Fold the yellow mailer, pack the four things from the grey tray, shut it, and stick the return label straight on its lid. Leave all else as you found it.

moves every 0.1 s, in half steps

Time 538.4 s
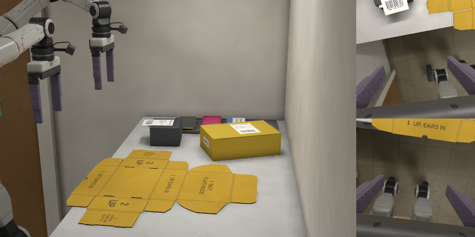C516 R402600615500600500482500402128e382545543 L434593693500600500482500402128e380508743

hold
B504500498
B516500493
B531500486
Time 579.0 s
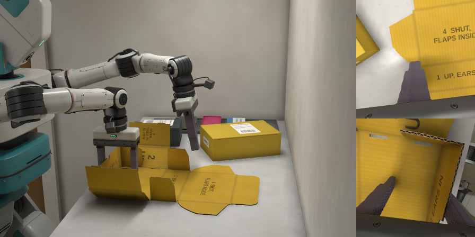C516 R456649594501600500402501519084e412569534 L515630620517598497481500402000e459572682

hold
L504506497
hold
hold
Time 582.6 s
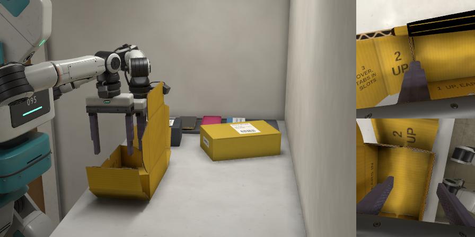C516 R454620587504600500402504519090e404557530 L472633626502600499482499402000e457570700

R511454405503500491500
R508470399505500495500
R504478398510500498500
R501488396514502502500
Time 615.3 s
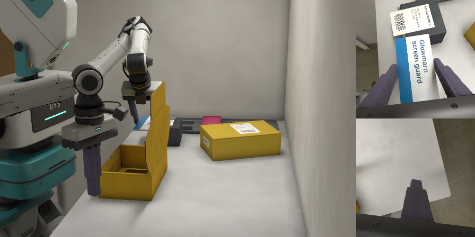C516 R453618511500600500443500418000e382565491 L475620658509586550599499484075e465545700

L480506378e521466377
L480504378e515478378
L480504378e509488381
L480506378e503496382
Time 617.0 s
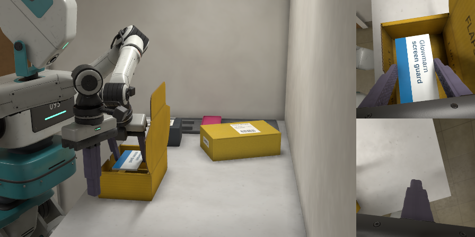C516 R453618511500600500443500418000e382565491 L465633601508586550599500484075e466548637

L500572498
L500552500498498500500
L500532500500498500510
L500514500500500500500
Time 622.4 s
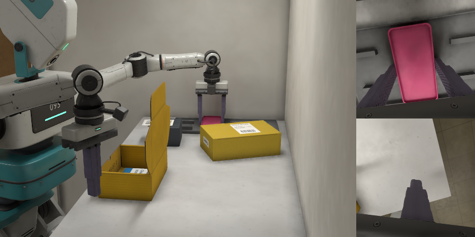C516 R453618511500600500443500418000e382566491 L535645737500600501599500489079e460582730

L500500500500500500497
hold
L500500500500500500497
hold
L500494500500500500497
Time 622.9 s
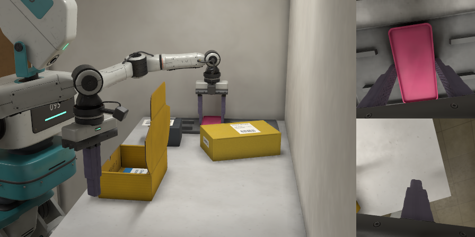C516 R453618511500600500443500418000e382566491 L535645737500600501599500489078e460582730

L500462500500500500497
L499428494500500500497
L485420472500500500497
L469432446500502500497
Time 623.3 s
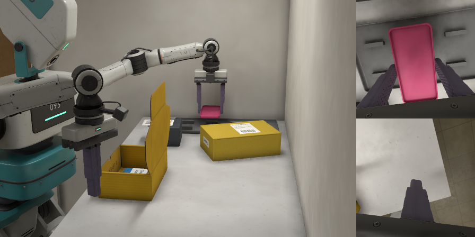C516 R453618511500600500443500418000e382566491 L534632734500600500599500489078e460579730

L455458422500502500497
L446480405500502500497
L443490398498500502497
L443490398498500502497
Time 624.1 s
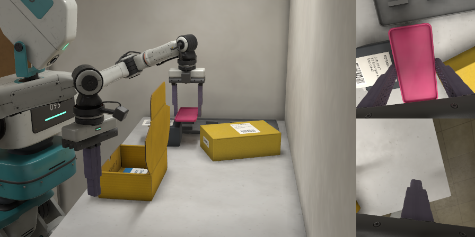C516 R453618511500600500443500418000e382566491 L508623691501600501599499487078e454584735

L439492399496502503497
L435492401496500503497e512472488
L424494409498500502497e510470488
L413496417498502500497e508476489
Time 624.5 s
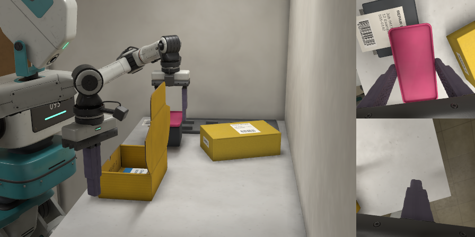C516 R453618511500600500443500418000e382565491 L493621671501600501599499486078e456578733

L408500422496502503497e508478489
L411502423496502503500e513468480
L423502413
L441502398
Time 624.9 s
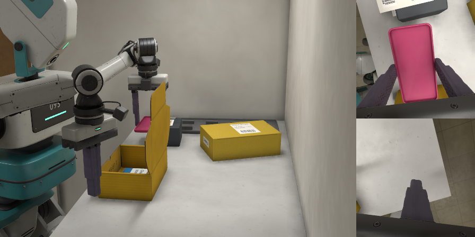C516 R453618511500600500443500418000e382565491 L475621654502600501599499485078e459570728

L460504389
L475504383e545426403
L480504380e541432392
L482504379e536446387
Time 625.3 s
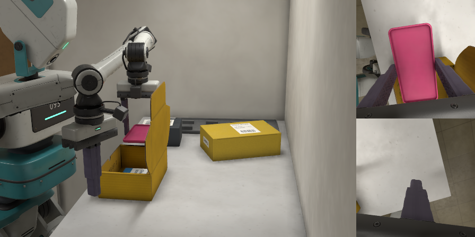C516 R453618511500600500443500418000e382565491 L470622633501600501599499485078e469555707

L481504382e528458384
L483506381e521468383
L485518381e519480381
L486526391e515492390
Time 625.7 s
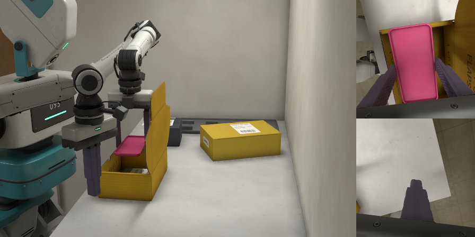C516 R453618511500600500443500418000e382565491 L466624605500600501599500485078e474547681

L491520433
L496508474
L499502494
hold
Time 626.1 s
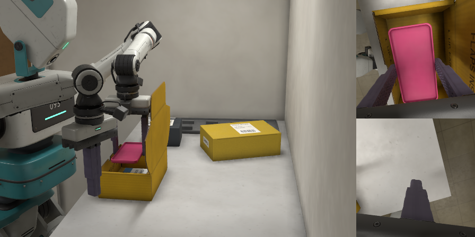C516 R453618511500600500443500418000e382565491 L465626599500600500599499485078e475547673

hold
hold
L502538500
L502574500
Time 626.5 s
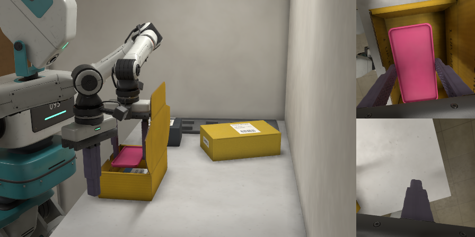C516 R452618511500600500443500418000e382565491 L465629599500600500599500485078e475548672

L502578500500502500500
L500562500500502500500
L500544500
L500530500500500500510e503506493
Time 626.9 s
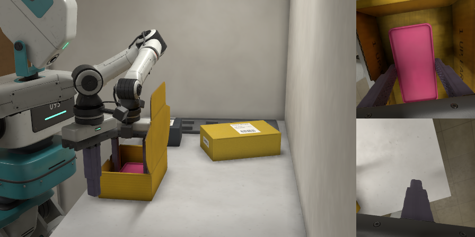C516 R453618511500600500443500418000e382565491 L465644599500600500599500484078e479554669

L500514500
hold
hold
hold
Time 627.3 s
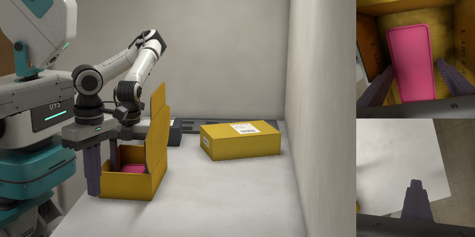C516 R453618511500600500443500418000e382565491 L465645599500600500599500484088e479554669

hold
L502452502
L503406506500500500480
L503398530500498498500
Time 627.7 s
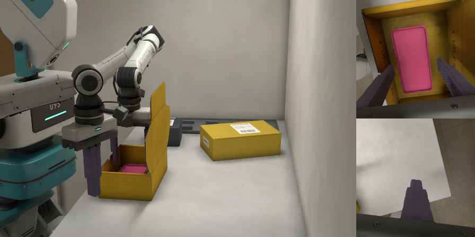C516 R453618511500600500443500418000e382565491 L466635599500600500599500484088e477551672

L507418558500496498500
L512450587498494498500e476494601
L515478605498492498500e475512618
L516492613498492498500e473528620
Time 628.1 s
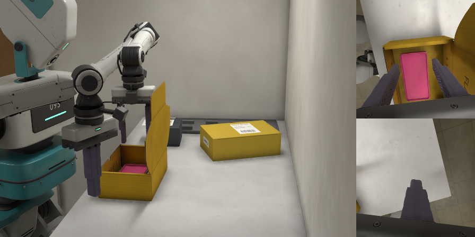C516 R453618511500600500443500418000e382566491 L469623620502600497599498490068e472549693

L516494613498492498500e467542619
L518496613500492498500e462554614
L524496612500490498500e457566606
L539496605497484494500e453576597
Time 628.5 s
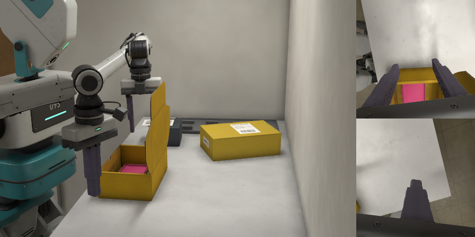C516 R453618511500600500443500418000e382565491 L474621644504600494600496497068e464561719

L555496599495478493500e453580583
L571498590492474491500e458578564
L584498582490472491500e463570547
L588500579490470491500e467558534
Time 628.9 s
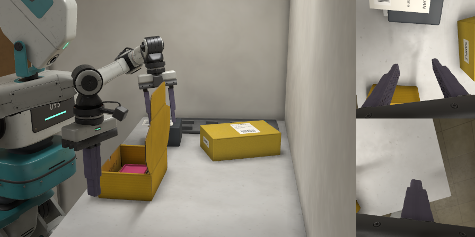C516 R453618511500600500443500418000e382565491 L490621662511599487598491517068e454579734

L588500579490468489500
L590498579490468487500
L590500579490468487500
L590502579488464488500
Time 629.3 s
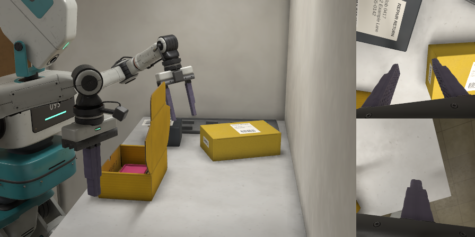C516 R453618511500600500443500418000e382565491 L506621677521596483592487537068e448590739

L588502579488462486500
L588502579488460486500
L588502579486460486500
L588502581486462486500
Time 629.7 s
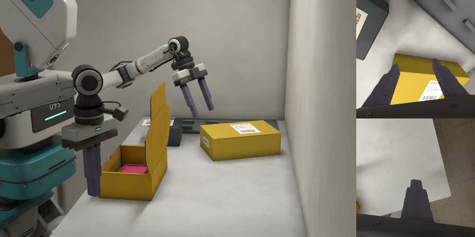C516 R453618511500600500443500418000e382565491 L527621695536591479574486566068e445595741

L590504581486462486500
L590504579486460486500
L590506579486460486500
L591510574488460486500
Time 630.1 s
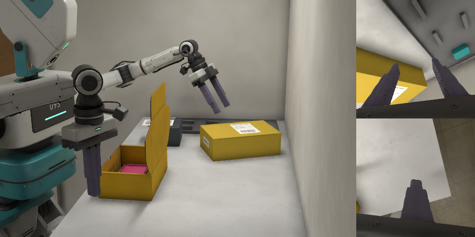C516 R453618511500600500443500418000e382565491 L546623712549585481551489585068e445594741

L595514572488460486500
L596518569488462486500
L596522567485462484500
L596524565485462484500
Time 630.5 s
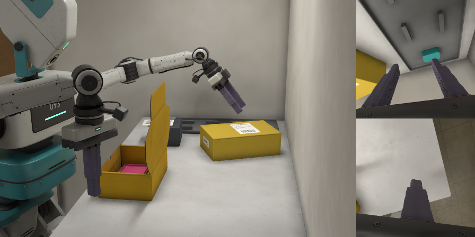C516 R453618511500600500443500418000e382565491 L567627726561578488524496597068e450590738

L589522560488464486500
L557512537494476491500
L523504515
hold
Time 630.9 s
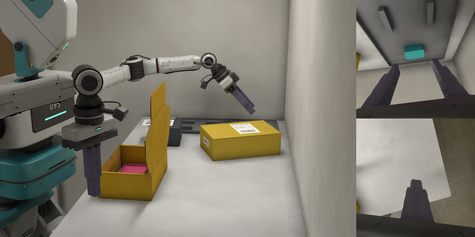C516 R453618511500600500443500418000e382565491 L576629733566575493511500599068e457586734

hold
L526530496500500500500
L545558493
L546562495500502500500
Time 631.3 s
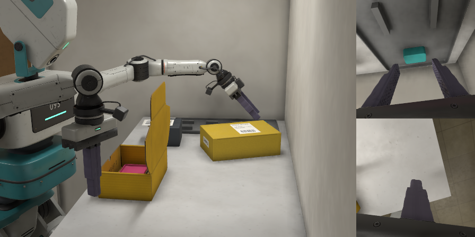C516 R453618511500600500443500418000e382565491 L582637731566575493511500599068e462586730

L536548496500502498495
L526532498
L520522497
L512512498500500500495
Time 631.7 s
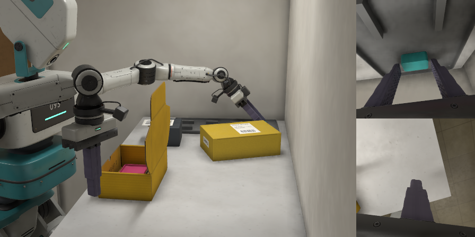C516 R453618511500600500443500418000e382565491 L588644731567574492512500599060e468588724

L504504501500498500495
L500498500502500500495
L498498500500500500495
L500500502500500500495
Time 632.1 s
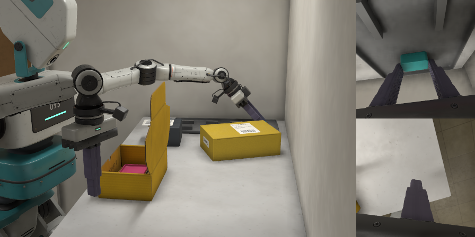C516 R453618511500600500443500418000e382565491 L588644731567574492511500599052e469588723

L500500502500500500495
hold
hold
L484468501500500500495
L466436502e457472537
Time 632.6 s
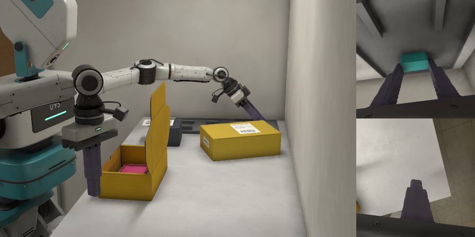C516 R453618511500600500443500418000e382565491 L587642731567574493511500599051e467587725

L445416499
L432418493500504502500
L419436475507518507500
L411458454514534512500
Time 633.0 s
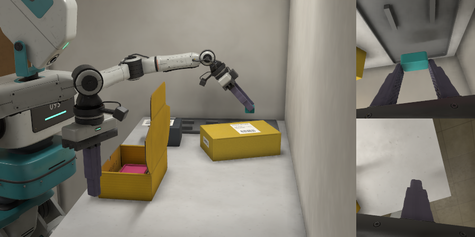C516 R453618511500600500443500418000e382565491 L572625729565575491517498599051e454586735

L407474440517542516500
L406480434517544517500
L406484432517544516500
L408488430517542516500
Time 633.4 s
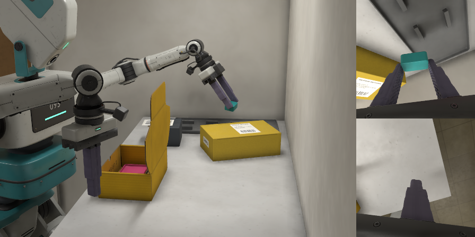C516 R453618511500600500443500418000e382565491 L552620716553583483546488588051e447592740

L409492426517540516500
L411496423517540516500
L410498421515540516500
L410498421515540516500
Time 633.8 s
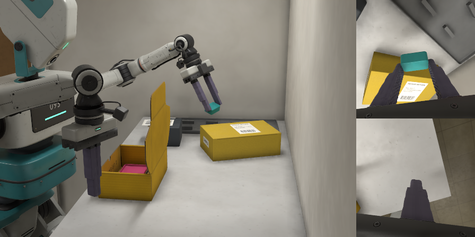C516 R453618511500600500443500418000e382565491 L533618700540590481571484569051e446593741

L412498423514540514500
L412498421514538514500
L412498421515538516500
L412498421515540516500
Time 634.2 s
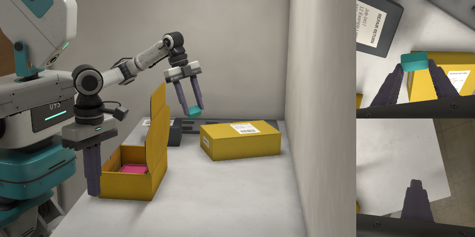C516 R453618511500600500443500418000e382565491 L514618684526595483588484545051e448590740

L412500421512540514500
L412500419510538515500e523462482
L412502419508536515500e525454480
L414500419506536513500e526452475
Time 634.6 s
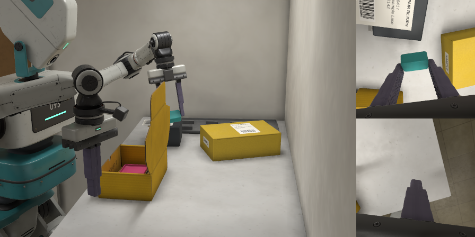C516 R453618511500600500443500418000e382565491 L495618667513598487598489518051e453583736

L414502419506538513500e531448469
L413502417506538513500e536444460
L421502412500532514500e535444456
L434502403492526511500e533452454
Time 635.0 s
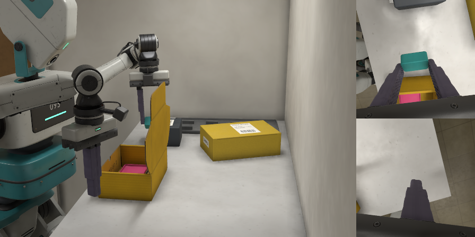C516 R453618511500600500443500418000e382565491 L477618650502599489600497492051e459571728

L452502394477518510500e526470463
L469504385465508510500e520490476
L477502382459502509500e519502483
L481502382457500507500e519506483
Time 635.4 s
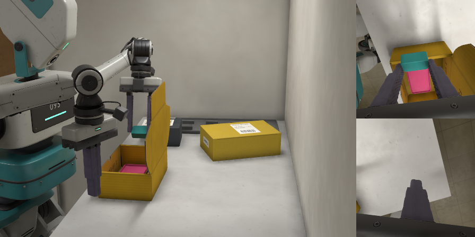C516 R453618511500600500443500418000e382565491 L470619630496596473599500484051e465566721

L483504381457500507500e521506480
L483508383459500507500
L483522385459500507500
L487530395461500506500
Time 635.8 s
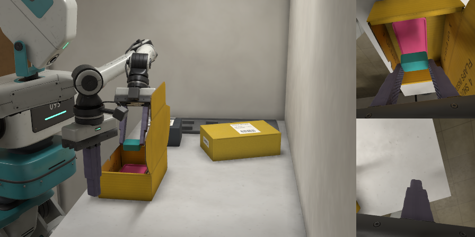C516 R453618511500600500443500418000e382565491 L465622602492582443599499485051e470568716

L491522435474500504500
hold
L497500494
hold
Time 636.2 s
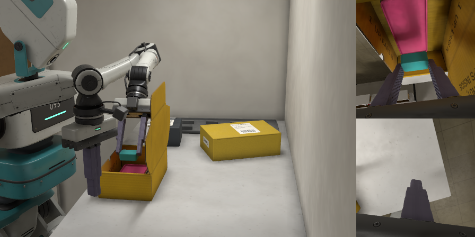C516 R453618511500600500443500418000e382565491 L464624594490575434599499485051e473570713

L500500498
L500506500
L500546500e506510497
L500584500e511520494
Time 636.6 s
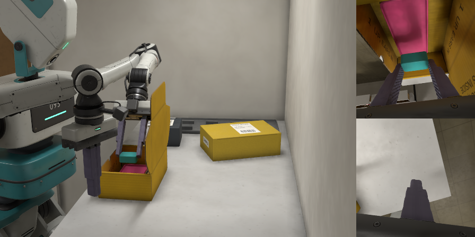C516 R453618511500600500443500418000e382565491 L464626593490574434599499485051e473571713

L500576500e512520496
L500546502500500500510
L500520502
hold
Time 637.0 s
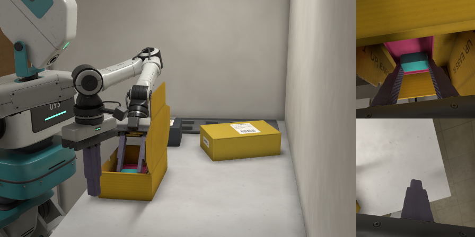C516 R453618511500600500443500418000e382565491 L464640593490574434599500484051e475574712

L500502500
hold
hold
hold
hold
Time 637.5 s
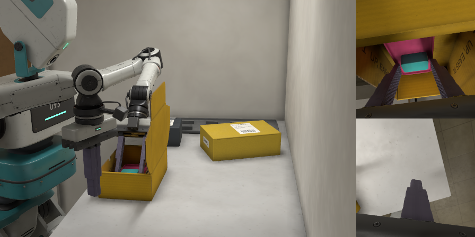C516 R453618511500600500443500418000e382565491 L464640593490574434599500484061e475574711

L505454517520500499500
L508410535543500493463
L503402546557508489500
L498418553565516487500e490396416
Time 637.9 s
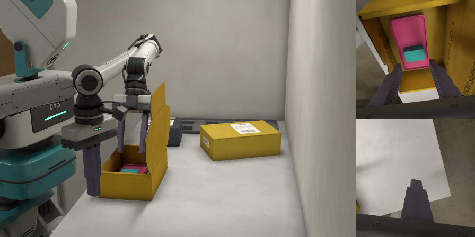C516 R452618511500600500443500418000e382565491 L465626600493589456598499483056e474561705

L497430555570522484500e485398397
L495442554568524483500e482414391
L496466535545516491500
L498488514518506497500
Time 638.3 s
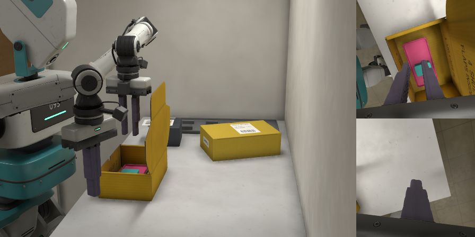C516 R452618511500600500443500418000e382565491 L464614610500600500595500468024e471545686

hold
hold
B499500501
B493500511
B482500528
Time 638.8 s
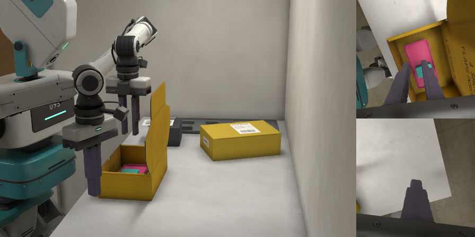C516 R453619512500600500444500417000e382565491 L464614612500600500595500469024e469544687

R501498504 B471499545
B464498555
B462498558
L500500500 B465498554
